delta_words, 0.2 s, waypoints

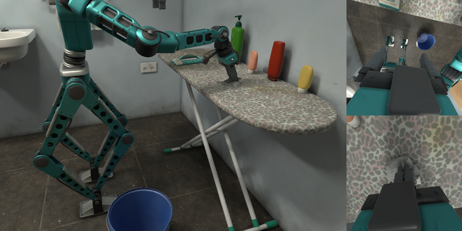R 265 342 1034, 40 91 11, 26 0 -97, 7. L -65 62 1215, 0 100 0, 33 0 -95, 94. Camera 1113, 0 45 89, 100 0 0

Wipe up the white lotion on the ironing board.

R right 4 near 12 tipaway 0 close 1 L right 0
